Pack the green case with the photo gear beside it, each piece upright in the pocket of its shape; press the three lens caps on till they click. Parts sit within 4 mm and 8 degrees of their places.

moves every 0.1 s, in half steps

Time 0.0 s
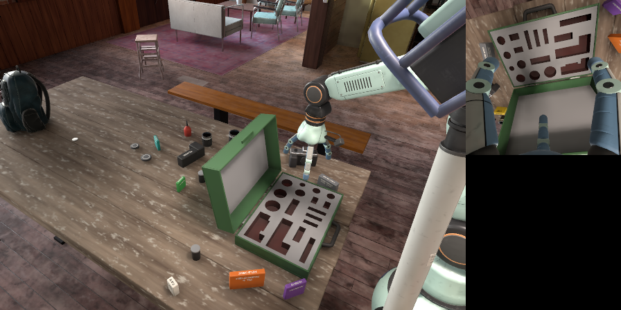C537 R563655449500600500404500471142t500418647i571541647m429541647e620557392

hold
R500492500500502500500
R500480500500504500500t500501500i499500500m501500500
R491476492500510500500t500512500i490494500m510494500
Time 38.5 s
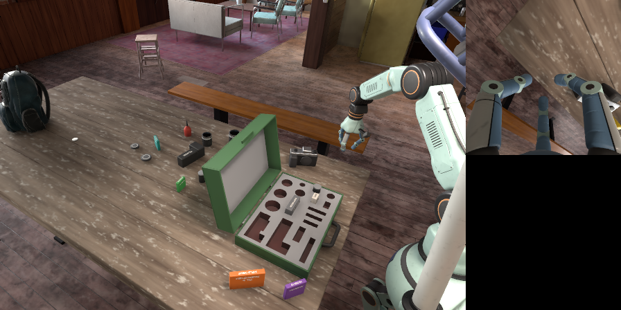C537 R630698531500600500401500516042t500471647i525515647m475514647e640588458

B521467551
B522465552
B523464554
B523463556
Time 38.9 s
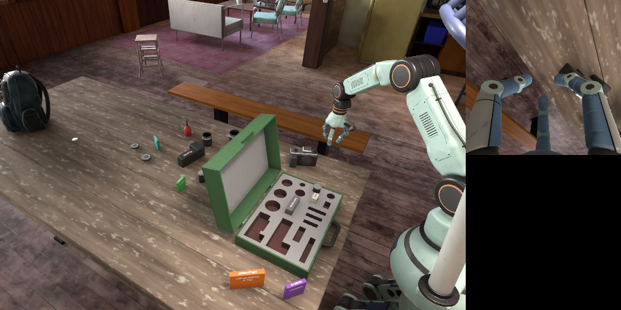C537 R616698542500600500400500500042t500471647i525515647m475514647e637588472

B523463557
B524462559
B524462558
B524463557
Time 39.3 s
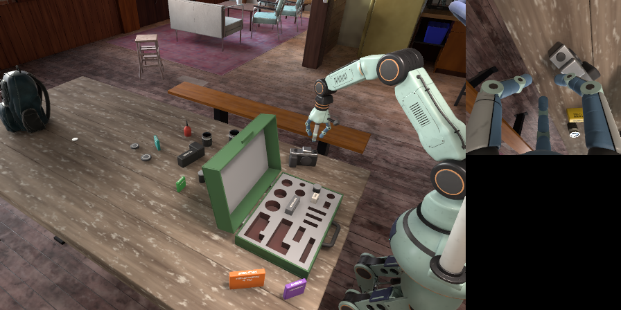C537 R599698551500600500401500483042t500471647i525515647m475514647e632588485

B524463557
B523463556
B522465552
B521466552
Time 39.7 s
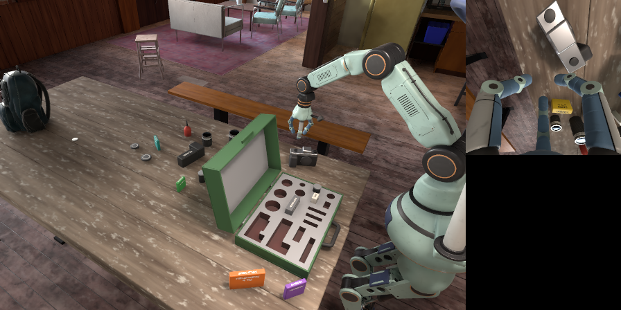C537 R583698556500600500405500468042t500471647i525515647m475514647e624588498

B520468549
B519469547
B517471543
B515474538
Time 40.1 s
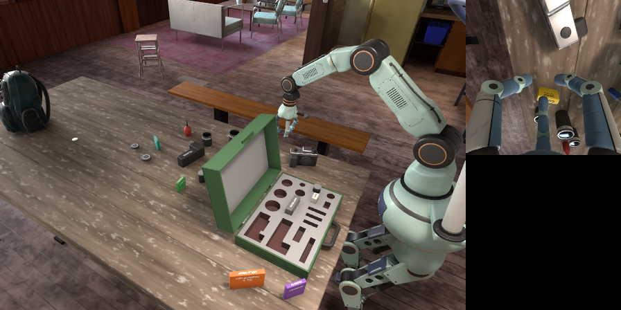C537 R565698559500600500411500454042t500471647i525515647m475514647e616588507

B514477535
B513480532
B511482528
B509485522
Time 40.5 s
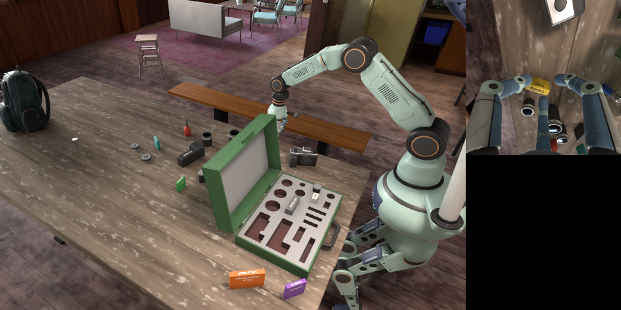C537 R553698559500600500416500445042t500471647i525515647m475514647e610588512

B507488518
B505491514
B503494508
B501497503
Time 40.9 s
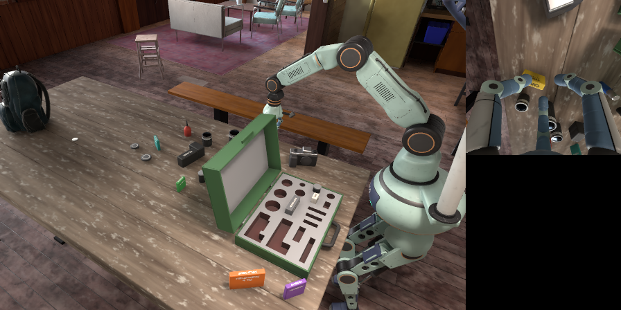C537 R549698559500600500419500442042t500471647i525515647m475514647e607588515

hold
hold
hold
hold
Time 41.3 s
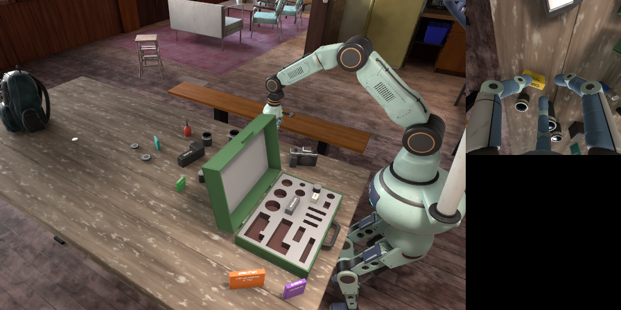C537 R549698559500600500419500441042t500471647i525515647m475514647e607588515

R499484504
R499468509500498500500
R498472524500494500500
R494490538500490500500
